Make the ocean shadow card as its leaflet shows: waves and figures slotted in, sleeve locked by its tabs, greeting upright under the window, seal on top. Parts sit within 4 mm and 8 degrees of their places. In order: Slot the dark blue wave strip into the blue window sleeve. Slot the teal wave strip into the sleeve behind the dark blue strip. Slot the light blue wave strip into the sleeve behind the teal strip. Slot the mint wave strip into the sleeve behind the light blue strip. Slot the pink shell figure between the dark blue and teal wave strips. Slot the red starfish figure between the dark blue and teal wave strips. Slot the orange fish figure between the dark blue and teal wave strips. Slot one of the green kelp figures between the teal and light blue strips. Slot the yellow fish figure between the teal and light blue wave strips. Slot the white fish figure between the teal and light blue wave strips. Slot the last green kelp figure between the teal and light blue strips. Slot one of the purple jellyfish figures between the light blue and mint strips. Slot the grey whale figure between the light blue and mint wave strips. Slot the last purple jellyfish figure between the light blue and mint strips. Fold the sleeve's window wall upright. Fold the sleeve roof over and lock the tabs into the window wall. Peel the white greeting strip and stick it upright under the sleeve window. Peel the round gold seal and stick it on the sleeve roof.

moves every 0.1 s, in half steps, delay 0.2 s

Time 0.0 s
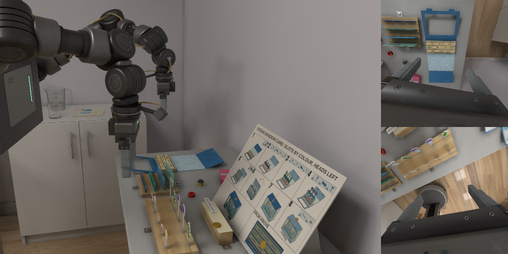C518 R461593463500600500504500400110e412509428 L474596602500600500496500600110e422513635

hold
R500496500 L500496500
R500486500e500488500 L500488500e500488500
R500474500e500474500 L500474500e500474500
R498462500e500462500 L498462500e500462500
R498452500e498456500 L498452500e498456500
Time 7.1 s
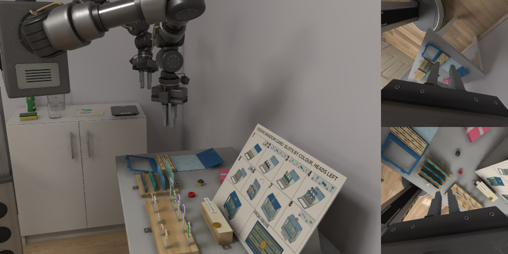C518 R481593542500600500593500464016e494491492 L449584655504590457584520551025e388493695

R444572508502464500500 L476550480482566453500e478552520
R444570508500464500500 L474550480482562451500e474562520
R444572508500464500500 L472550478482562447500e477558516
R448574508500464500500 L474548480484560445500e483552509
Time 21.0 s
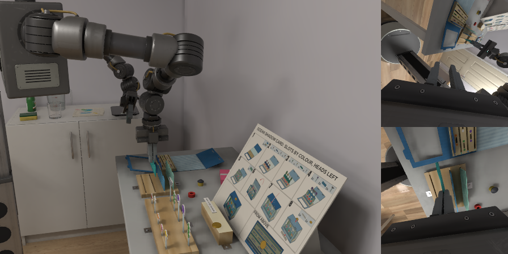C518 R466629559500600500597500525002e496529514 L432616641509556418531420449025e376530702

R512492605
R516510601
R518526597502500500500
R518542579
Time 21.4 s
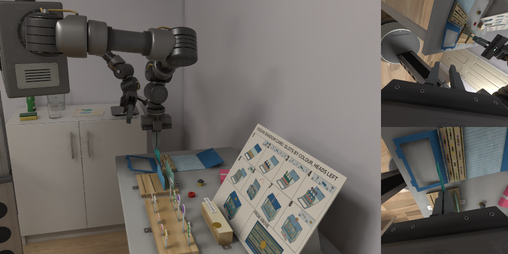C518 R468626581500600500597500525002e492525532 L432616642509556418531420449025e376530702

R517550559
R511548533
R505538514
R502522500e494510506
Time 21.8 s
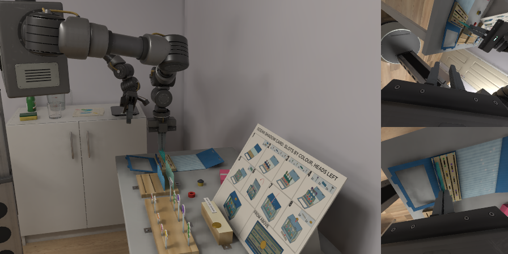C518 R472634596499600500597501525002e485531545 L432616642509556418531420449025e376530702

hold
hold
R500500500
hold
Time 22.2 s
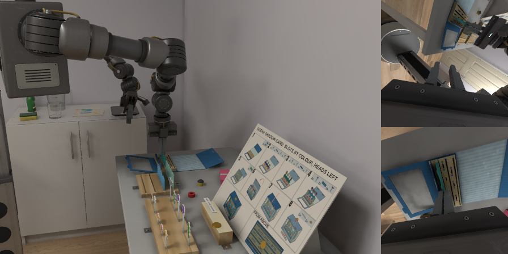C518 R472638597500600500597500525002e483534548 L432616641509556418531420449025e376530702

R500500502
R498500506
R499502508
R498504504
R498506502
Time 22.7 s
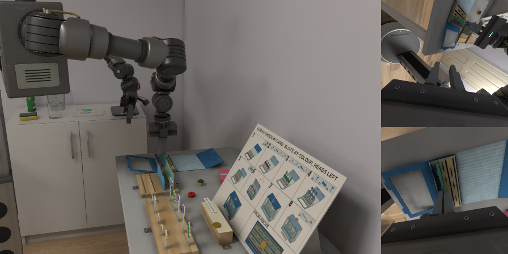C518 R472638598500600500597500525002e483534548 L432616642509556418531420449025e376530702

R500508500
R500510500
R500510500
R500510500
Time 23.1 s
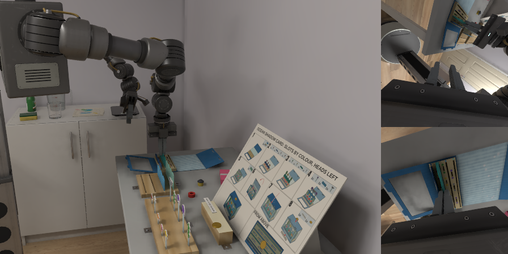C518 R472639598500600500597500525002e482535549 L432616642509556418531420449025e376530702

R498512500
R498510500
R500500500
hold
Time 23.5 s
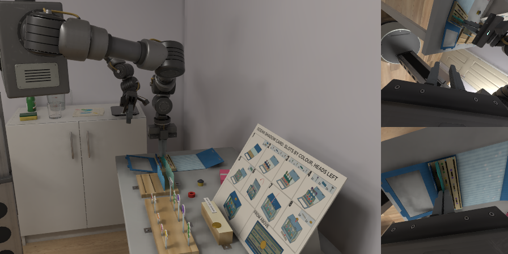C518 R472641598500600501597500525002e482536549 L432616641509556418531420449025e376530702

hold
hold
hold
hold
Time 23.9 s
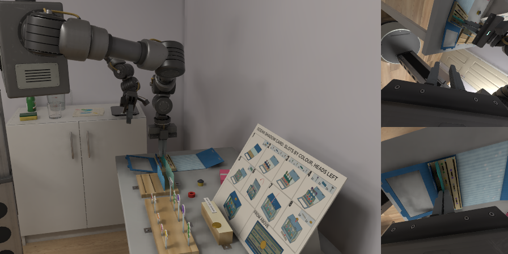C518 R472641598500600500597500525002e482536549 L432616642509556418531420449025e376530702

R498500498500500500511
hold
hold
R500500500
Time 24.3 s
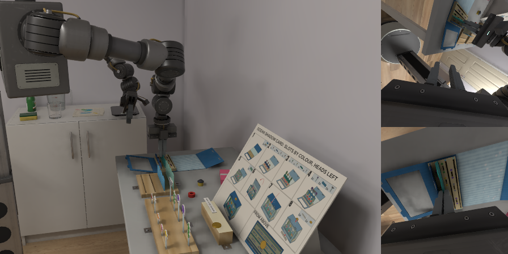C518 R472641598500600500597500525002e482536549 L432616642509556418531420449025e376530702

R500496500
R500480498
R501466488
R503458462
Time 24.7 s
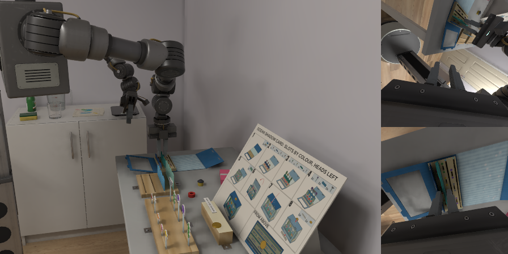C518 R472640598500600500597500525013e482536549 L432616642509556418531420449025e376530702

R503460432
R502468406
R505474391e541474408
R505484385e536476403
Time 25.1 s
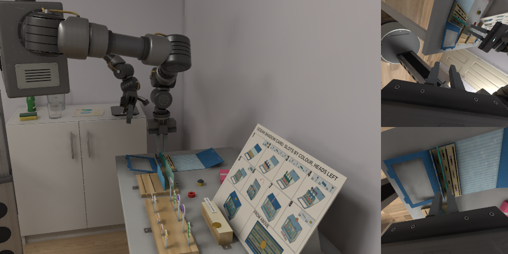C518 R472632589500600501597500525013e487531541 L432616642509556417531420449025e376530702

R505492385
R503506387
R506516397
R504530421
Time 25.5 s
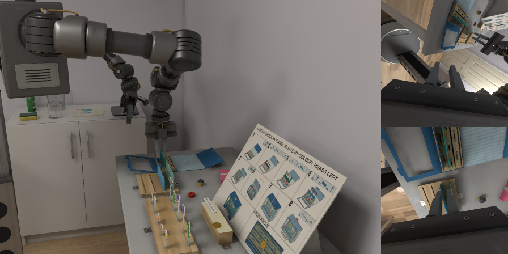C518 R473629565500600501597500525013e495527521 L432616642509556418531420449025e376530702

R504536450
R502536478
R500530494
R500516502
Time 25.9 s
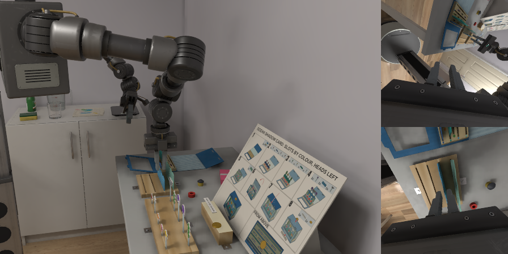C518 R474635550500600501597500525013e497530506 L432616641509556418531420449025e376530702

R500506500500502500500
hold
hold
R500498502500500500487
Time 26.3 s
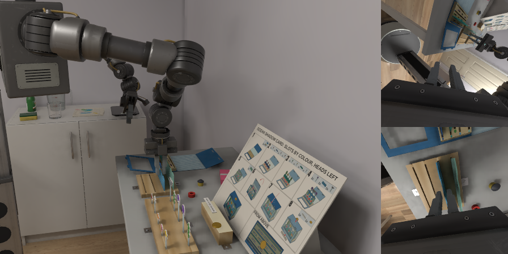C518 R474639550500600500597500525013e496533505 L432616642509556418531420449025e376530702

hold
hold
hold
hold
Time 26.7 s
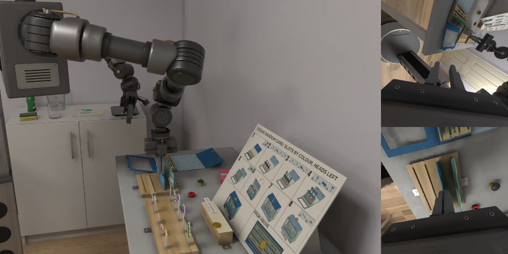C518 R474638551500600500597500525002e496533505 L432616642509556418531420449025e376530702

R500488498
R500468500e504472502
R494450506e506460506
R487442515e505458516
R479436536e501456540
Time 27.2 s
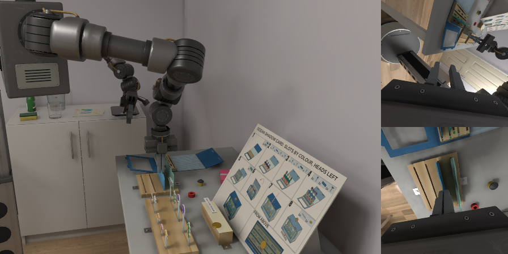C518 R474636550500600500597500525001e496531505 L432616641509556418531420449025e376530702

R475430562
R475436584
R482450600
R494474607
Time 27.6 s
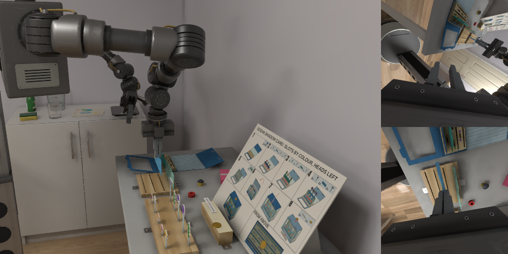C518 R470622558500600501597500525001e497521513 L432616641509556418531420449025e376530702

R507498610
R516526603500498500500e469514587
R526550594
R532564576
